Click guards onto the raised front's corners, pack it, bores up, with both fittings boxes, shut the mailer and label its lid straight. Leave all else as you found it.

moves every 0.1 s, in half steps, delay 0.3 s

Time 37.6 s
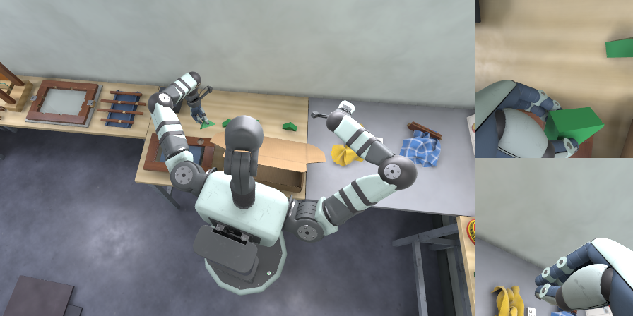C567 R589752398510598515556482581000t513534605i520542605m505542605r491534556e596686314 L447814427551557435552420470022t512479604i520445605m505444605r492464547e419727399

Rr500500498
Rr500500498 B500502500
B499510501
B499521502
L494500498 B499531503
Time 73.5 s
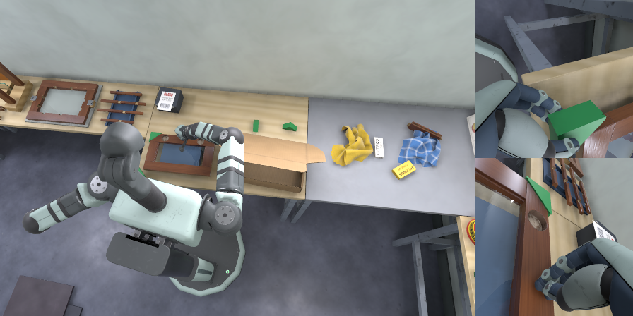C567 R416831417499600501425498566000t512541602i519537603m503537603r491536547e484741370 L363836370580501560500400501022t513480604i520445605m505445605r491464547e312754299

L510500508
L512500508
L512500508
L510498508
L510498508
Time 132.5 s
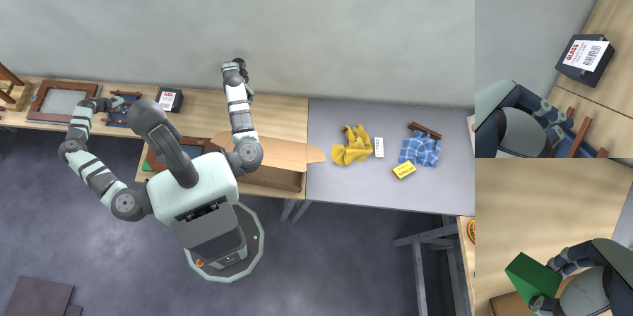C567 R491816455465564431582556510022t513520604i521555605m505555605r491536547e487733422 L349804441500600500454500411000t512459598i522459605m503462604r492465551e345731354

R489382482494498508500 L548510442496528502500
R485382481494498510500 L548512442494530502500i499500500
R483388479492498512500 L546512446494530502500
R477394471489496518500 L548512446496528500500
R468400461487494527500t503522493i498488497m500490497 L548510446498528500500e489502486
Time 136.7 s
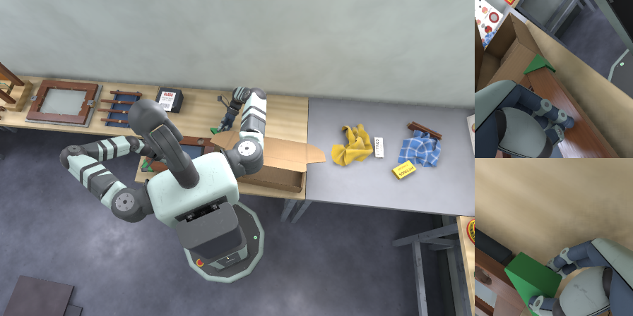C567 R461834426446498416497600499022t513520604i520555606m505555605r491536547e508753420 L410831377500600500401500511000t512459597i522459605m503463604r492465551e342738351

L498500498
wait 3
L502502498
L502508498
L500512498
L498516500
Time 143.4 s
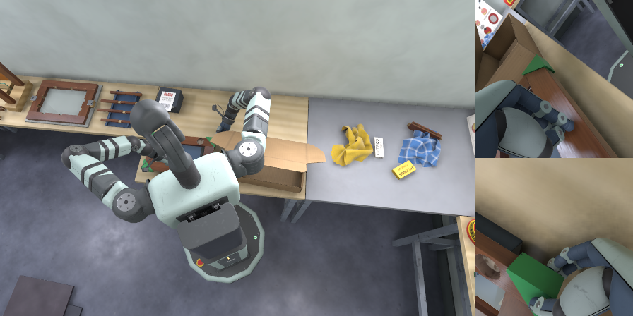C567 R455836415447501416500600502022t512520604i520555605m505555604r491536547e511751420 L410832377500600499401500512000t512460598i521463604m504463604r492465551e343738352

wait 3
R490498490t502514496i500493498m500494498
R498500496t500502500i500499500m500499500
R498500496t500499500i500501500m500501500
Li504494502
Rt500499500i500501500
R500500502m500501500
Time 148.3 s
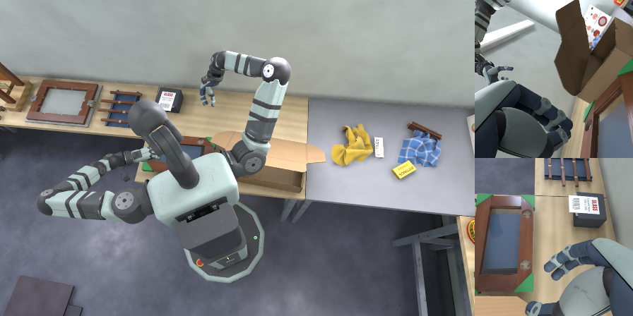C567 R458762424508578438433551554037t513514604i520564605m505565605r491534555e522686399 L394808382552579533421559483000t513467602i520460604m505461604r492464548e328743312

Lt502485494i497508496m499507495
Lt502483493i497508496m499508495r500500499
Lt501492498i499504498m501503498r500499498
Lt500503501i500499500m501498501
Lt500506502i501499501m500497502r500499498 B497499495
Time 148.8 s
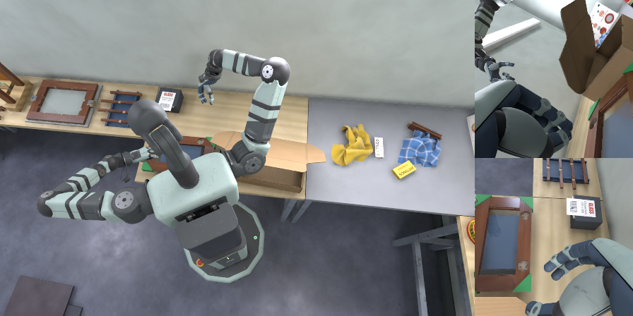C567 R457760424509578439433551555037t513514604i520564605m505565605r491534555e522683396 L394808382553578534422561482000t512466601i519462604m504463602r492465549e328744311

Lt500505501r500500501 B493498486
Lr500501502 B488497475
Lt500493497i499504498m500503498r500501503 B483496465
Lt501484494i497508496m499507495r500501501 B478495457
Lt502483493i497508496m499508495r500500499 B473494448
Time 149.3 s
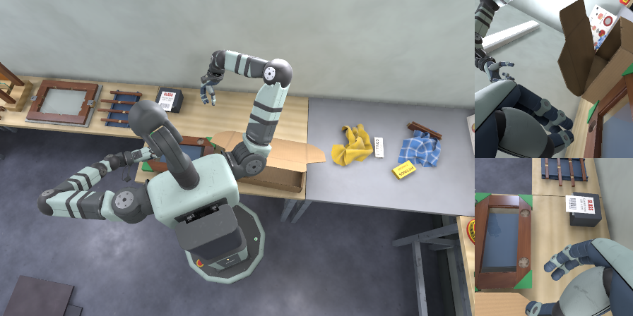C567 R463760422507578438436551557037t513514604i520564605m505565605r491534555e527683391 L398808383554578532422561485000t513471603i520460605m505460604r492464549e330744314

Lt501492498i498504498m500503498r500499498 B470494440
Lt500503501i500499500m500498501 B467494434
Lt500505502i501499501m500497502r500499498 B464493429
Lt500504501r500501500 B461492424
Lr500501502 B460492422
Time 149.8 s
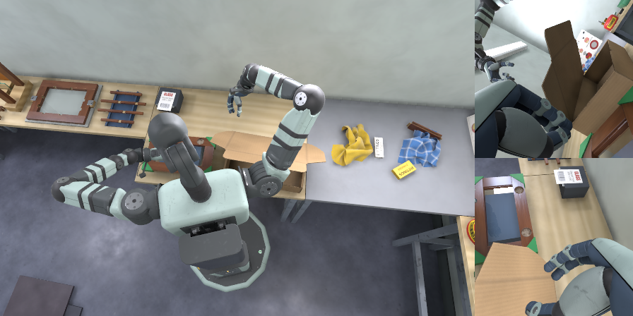C567 R494760406494578438449551569037t513514604i520564605m505565605r491534555e549683363 L422808380560578520420561502000t513467602i519460604m505462603r492464548e341744327

Lt501494497i499504498m500503498 B459493420
Lt502485494i497508496m499508495 B460493420
Lt502483493i497508496m499508495r500500499 B460493420
Lt501492498i498504498m499503498r500499498 B461492423
Lt500502501i500499500m499498501 B463493427
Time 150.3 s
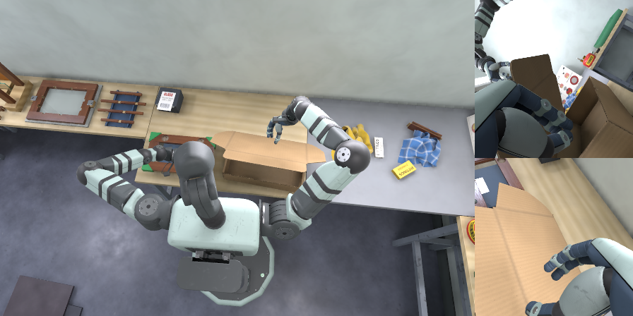C567 R531760371476578443471551581037t513514604i520564605m505565605r491534555e571683315 L455808368563578502424560525000t513468602i519462604m505462603r492465549e361744341

Lt499505502i500498501m499497502 B466493432
Lt499504501r500500501 B469494437
Lr500501502 B472494445
Lt501493498i499505498m500503498r500501502 B476495453
Lt502484494i497509496m500508495 B481496461
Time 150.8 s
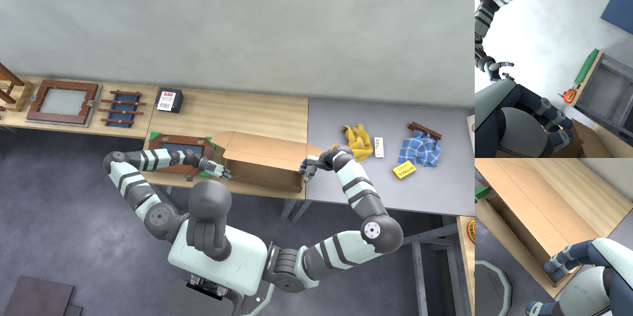C567 R552760336463578450492550586037t513514604i520564605m505565605r491534555e578683275 L478808351561578487433560543000t513469603i520459605m505460604r492464548e379744348

Lt502483493i497509496m500508495r500500499 B486497471
Lt501493497i499504498m501503498r500499498 B491497482
Lt501503501i502501500m502498502 B496499492
Lt500506501i502499500m501497502r500499498
Lr500500501
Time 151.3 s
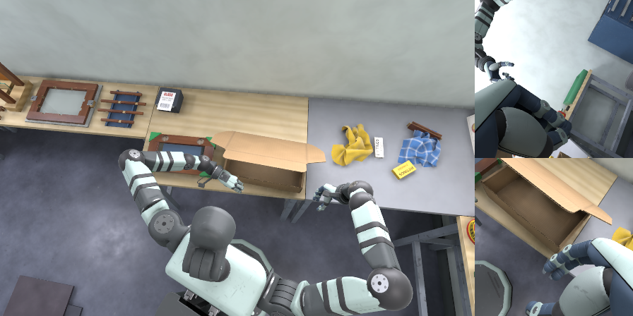C567 R561760311456579457505550586037t513514604i520564605m505565605r491534555e576684244 L490808338559578477440560553000t512466602i518460605m504463603r492464548e394744350

Lt499502500r500501502
Lt500495499i499503499m500502498r500501503
Lt502486496i498507497m500507496r500501501
Lt503482494i497509496m499508495r500500499
Lt502490497i498505498m499504498r500499498
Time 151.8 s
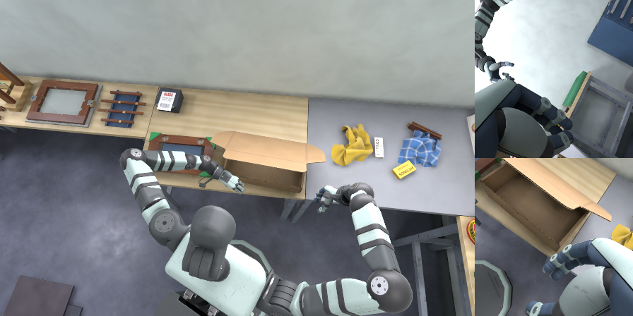C567 R561760312456578457505551586037t513514604i520564605m505565605r491534555e576683243 L490808339559578477440561553000t512470602i520460604m505461604r492465549e393744350

Lt500501500i500501500m499500500
Lt500505501i501499500m499498501r500499498
R500502498 Lr500501500
R500532510500506488500 L496492508502490490500t500502500r500501502
R501574528499514476500 L491484522501478478500t500498499i500499500r500501503
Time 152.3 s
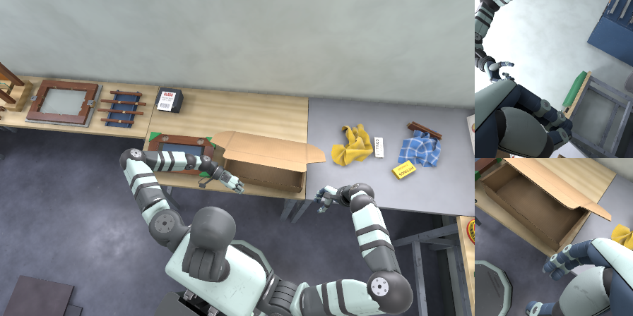C567 R561760312456578457506551586037t513514604i520564605m505565605r491534555e576683243 L490808339559578477440561553000t513469603i520461605m505461604r492464548e394744350

R499596536501516468500 L487480531501472474500t501489497i499503499m500504498
R497604536505516464500 L487478531501470474500t503482493i498506497m499508495r499500500
R493602532509512462500 L491478528501468474500t502488496i499504498m499505497r500499498
R487604529513508461500 L491480526499466474500t501499500i499500500m499501500
R477600529520504461500 L491480524499466476500t500504501i500498501m500498501r500499498
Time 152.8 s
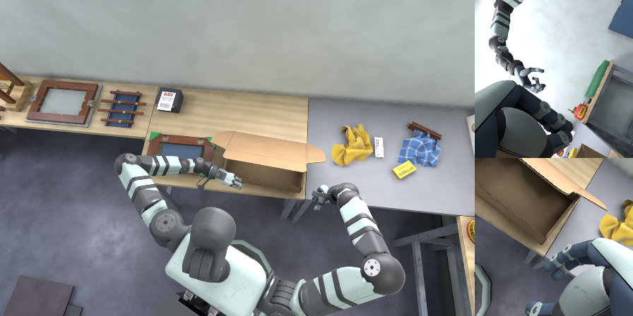C567 R562776318467586460522548585037t513514604i520564605m505564605r491534555e575685253 L489805344572568488442569544000t512468602i519463604m505461604r492465550e389745347

R465596529528500461500 L493480526499466478500r500501500
R445582528535494465500 L493480526497466478500r500501501
R429566529539488472500 L495482524495466478500t501495499i499503499m500503499r500501502
R413548527545484482500e439560580 L495482524495464480500t502486495i498507496m499507496
R405528522548482490500e437558569 L495480524497464482500t502482493i497509496m499508495r500499500
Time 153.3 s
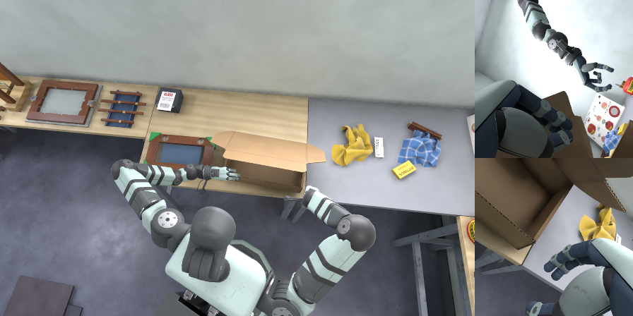C567 R555806328502598481538517591037t513514604i520564605m505564605r491534555e563695282 L487798354586549515448582524000t512470603i519460605m505460604r491465548e384750342

R399508516548482496500e428554561 L497478522497464482500t501490496i498505497m499504497r500499498
R398494512546482504500e436560551 L497480520495464482500t501500500i500502499m501500500
R430492505532488505500e465548531 L496488512496476488500t500505501i503500500m501498501r500499498
R470496501 L500496504r500500501
Lr500501502
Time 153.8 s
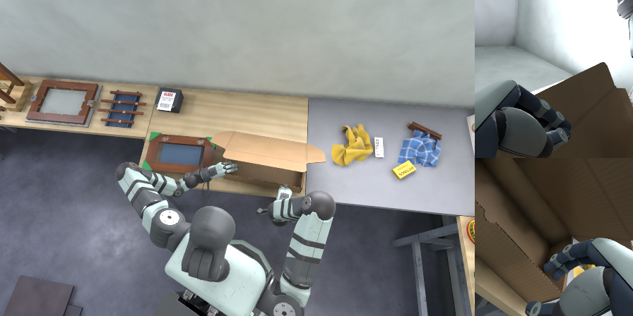C567 R532812336510597520524478595037t513514604i520564605m505564605r491534555e548707297 L485793361584537540458590506000t512466602i517460605m504462603r491464548e386755342

L502498498500498500500t500499500i500501500r500501503
R502498496500500500500 Lt501490497i498505498m500504498r500501502
L500498496t502482493i497509496m499508495r500500499
Lt502485494m499507496
Lt501495499i498503499m499502499r500499498
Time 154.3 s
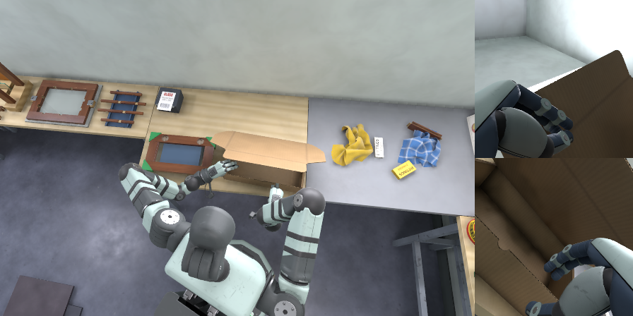C567 R525812337507595530521469593037t513514604i520564605m505564605r491534555e543713302 L485793363582535546461592501000t513468603i520461605m505461604r491465550e388758342

Lt500505501i499498500m500498501r500499498
L504498496t500504501m500498501r500500499
R504498496 L506496496r500501501
Lr500501502
Lt500499500r500501502
Lr500500502
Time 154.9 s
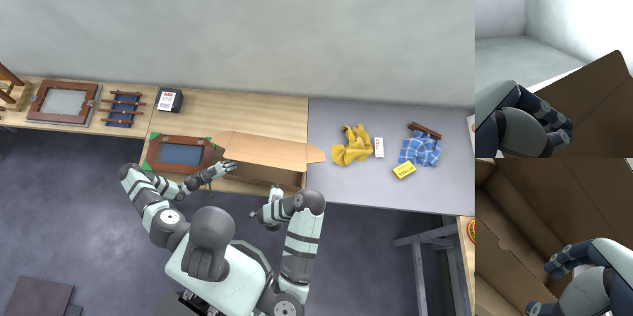C567 R525812337507595530521469593037t513514604i520564605m505564605r491534555e543713301 L485793363582535546461592501000t513470603i519462604m505461604r491464547e388758342

Lt501499500
R500504506 L504500500502500500500r500500501
R503518530 L516504507
R508530554e508512502 L527508513
R508532562502498500500e520526501 L531510515
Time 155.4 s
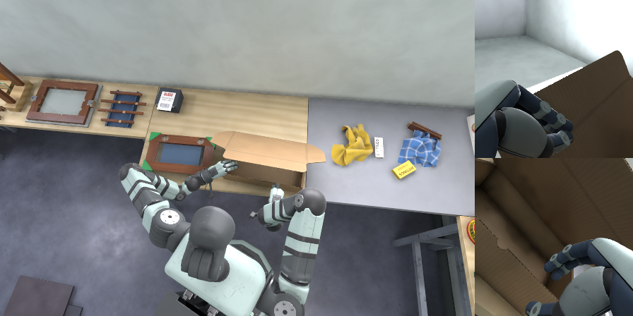C567 R526812337507595530521469593037t513514604i520564605m505564605r491534555e544713301 L486792363582534546461592501000t512470603i519462604m505460604r491465550e388759342

R508532556e514530503 L531510515
R508532540 L531510513
R503532524 L529510513
R500532512e508538506 L527510513
R502532506e518540501 L529510515
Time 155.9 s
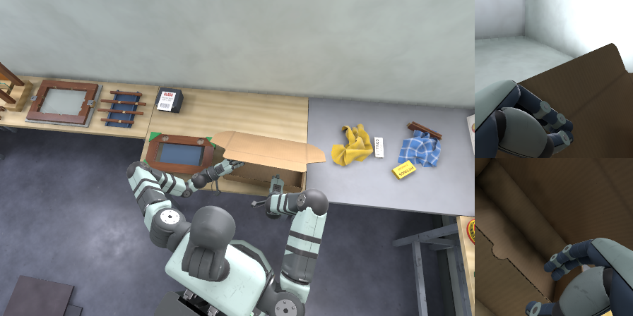C567 R528821352507595530520469593037t513514604i520564605m505564605r491534555e546719302 L493795368582534546461592502000t512470603i519462604m505460604r491465551e395763345

R504534502e510536502 L531510515
R504528502 L526508511
R500516500 L514504505
hold
hold
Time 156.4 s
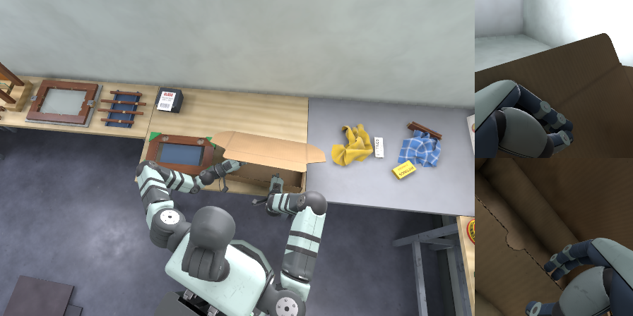C567 R528829354506595530520469593037t513514604i520564605m505564605r491534555e548727303 L500798372582534546461592502000t512470603i519462604m505460604r491465551e401766347

hold
R502498498
Ri500499500m500499500 L502498498
Rt500504500i500496500m500496500
Ri500495500m500495500
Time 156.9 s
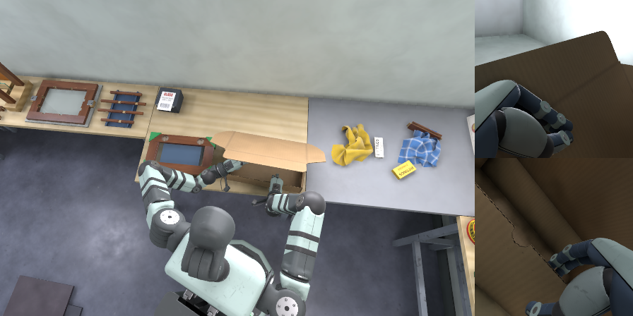C567 R528831354507595530520469593037t513514604i520564605m505564605r491534555e547729304 L501799372582534546461592502000t512470603i519462604m505460604r491465551e402767348

Rt500504500i500495500m500495500
Rt500503500i500495500m500495500
Rt500503500i500495500m500495500
Rt500503500i500495500m500495500
Rt500503500i500495500m500495500
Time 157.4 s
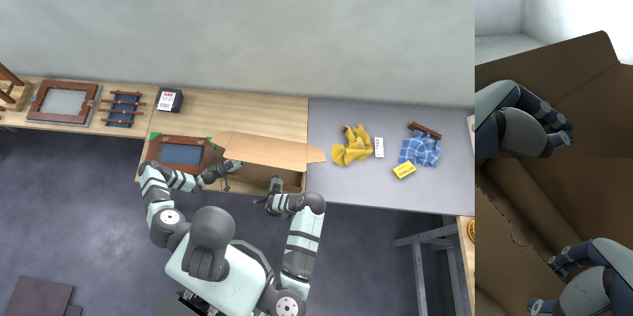C567 R528831355507595530520469593027t513519604i520558605m505558605r491534555e547729304 L501799372582534546461592502000t512470603i519462604m505460604r491465551e402767348

Rt500504500i500495500m500495500 Lt501494499i499501500m500502499
Ri500494500m500495500 Lt502487496i498505498m500506497
Rt500504500i500494500m500495500 Lt502490496i499504498m500505497r500499498
Rt500504500i500494500m500495500 Lt501500500i500500499m499500500
Rt500504500i500494500m500495500 Lt500502500i500499500m499499500r500499498
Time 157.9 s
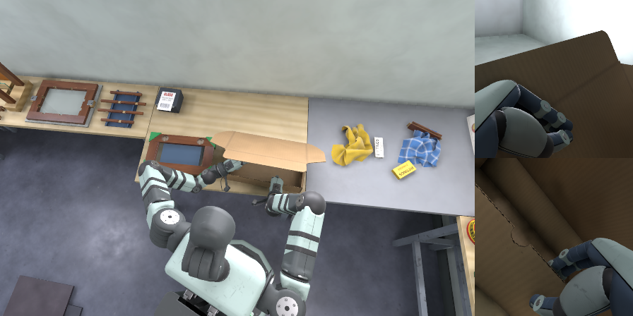C567 R528831355507595530520469593014t513523604i520550606m505550605r491534555e547729304 L501799372582534546461592502000t512467603i519461604m505461604r491465551e402767348

Rt500504501m500495500 Lm499499501r500501500
Rt500504500m500496500 Lr500501501
Rt500505500i499498499 Lt501499500
Rt500503499i499496499m500499499 Lr500500501
Rt501511496i498493497m499495497r500500499 Lr500500501
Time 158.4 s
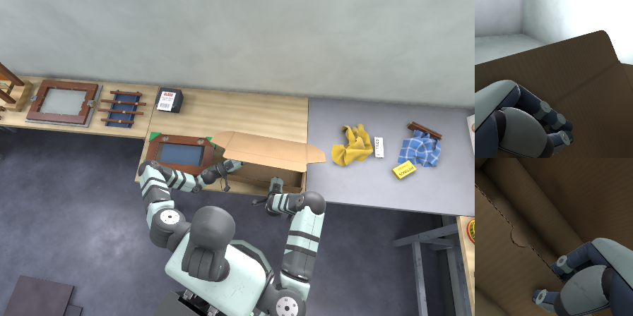C567 R528831355507595530520469593003t513528605i521544606m505544606r491534555e547729304 L501799372582534546461592502000t512470603i518462604m505460604r491465549e402767348

Rt501518493i497489496m499491495r500500497
Rt502521491i496488495m499490494
Ri496489495
Rt502521491r500500498
Rr500500498
Rr500500498
hold
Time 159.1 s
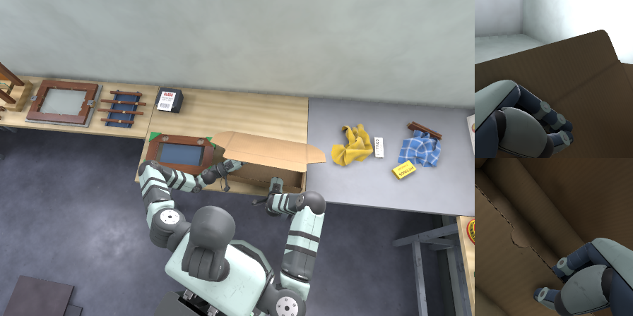C567 R528831354507595530520469593000t513531604i518541605m506541605r491534552e547729304 L501799372582534546461592502000t512470604i518462604m505460605r491465550e402767348

Rr500501498
hold
L502490502
Rr500501498 L504482510
L505476516
L505474518
L505474518
L505474518
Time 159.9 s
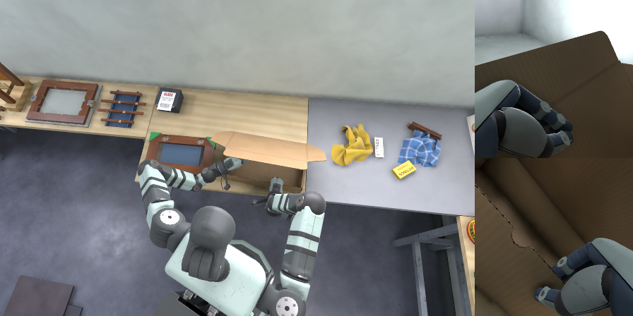C567 R528831354507595530520469593000t513531604i518541605m506541605r491536548e547729304 L502797374582534546461592502000t512470604i518462604m505460605r491465550e402766348

L505472520e496490502
L507472522
L507472526
L507468534
L507470538
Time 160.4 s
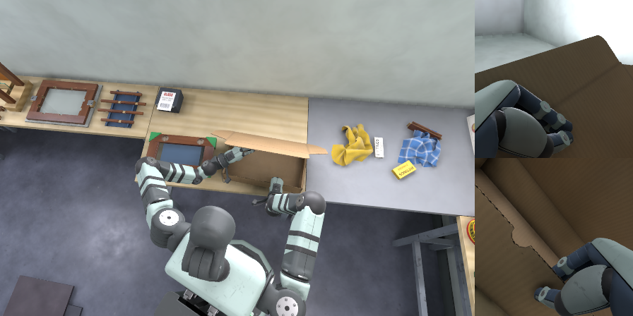C567 R528831355507595530520469593000t513531604i518541605m506541605r491536547e547729304 L503790380582534546461592502000t512470604i518462604m505460605r491465550e401762350

L510468540
L512468540
L512470542
L510476544
Ri499490496m498490494 L510480546
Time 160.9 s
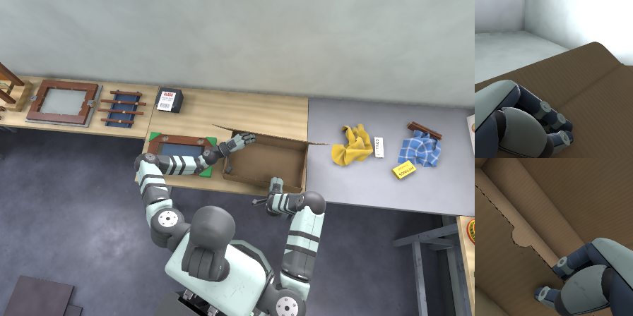C567 R528831355507595530520469593000t513531604i518541605m506541605r491536547e547729304 L505782392582534546461592502000t512470604i519462604m505460605r491465550e402757352

L512480546
L512482546
Ri496493497 L512484546
L512490548500498500500
L512492548e534514507
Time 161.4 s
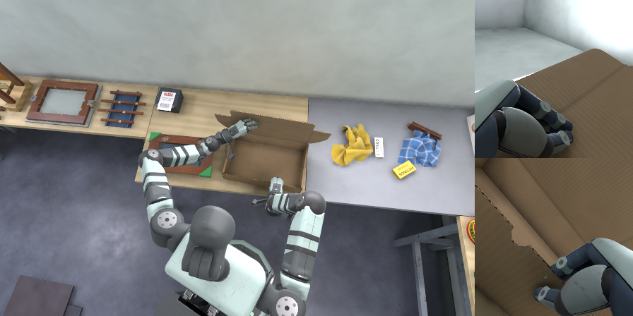C567 R528831355507595530520469593000t513531604i522541605m506541605r491536547e547729303 L508777404582534546461592502000t512470604i519462604m505461605r491465550e406755354

Ri497491496 L512496548
L510500548
L512500550
L512502550
L512504548
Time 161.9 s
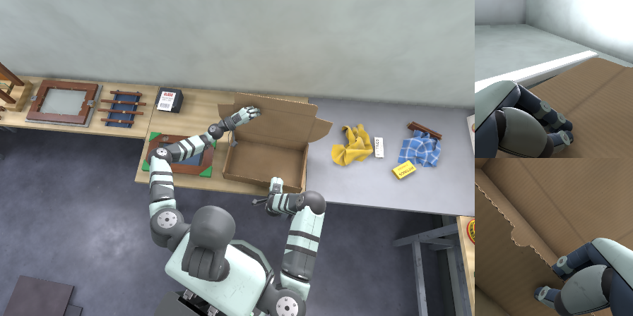C567 R528831355507595530520469593000t513531604i520542605m506542605r491536547e547729303 L511776417582534547461592502000t512470604i519462604m505461604r491465550e414757357

L509504532
hold
L500498498
hold
Rt501518493i498492497m498491495
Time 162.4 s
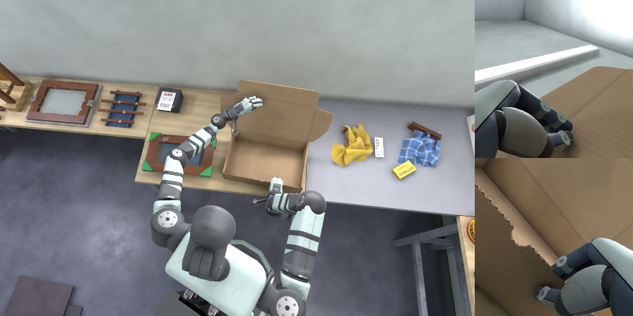C567 R528831355506595530520469593000t513531604i520542605m506542605r491536547e547729304 L514777429582534547461592502000t512470604i519462604m505461604r491465550e428761357

Rt500508498i499496499m499496498 L497496476
Rt500499500i499500500m499500500 L492496448
Ri499500500m500501500 L483496433t501498500m500500499r500500501
Ri500501500m500501500 L483498427t502491497i499503498m500504497
Rt500500499i501503500m500501499 L485498427t501493498i500502499m500503498r500499498e448490490
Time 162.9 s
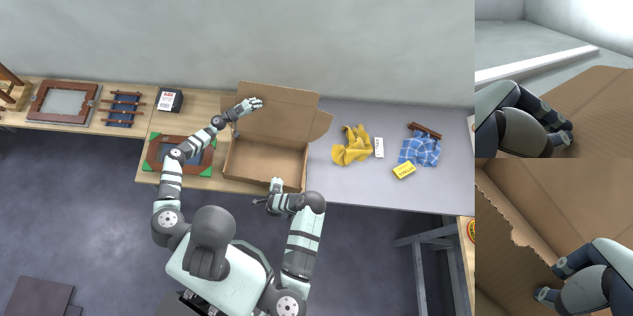C567 R528831355506595530520469593000t513530604i520542606m506542605r491536547e547729304 L513777427581534547461592501000t512470603i519461604m505460605r491465550e426761357

Rt500499500i500502500m500502500 L487500426t501500500i501499500m500500501e453496488
Rt500496500i500508500m500507500r500499501 L485500425m500499501
Rt500492500i501515499m500512501r500499504 L485498417t501500500r500501501
R500480496t500489500i500513498m500513501r500498505 L482498409
R500456494t500493500i500510499m500509500r500499505 L480500403
